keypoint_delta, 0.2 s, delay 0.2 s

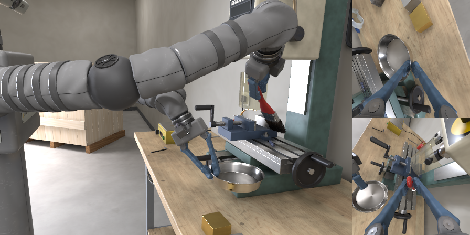R 235 77 740, 17 63 76, 64 -66 40, 13. L 113 316 711, 51 84 -19, -79 55 29, 4. Camera 418, 0 21 98, 100 -1 0

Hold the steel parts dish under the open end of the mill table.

R507528499508492504491509494 L519499506505497499498502502
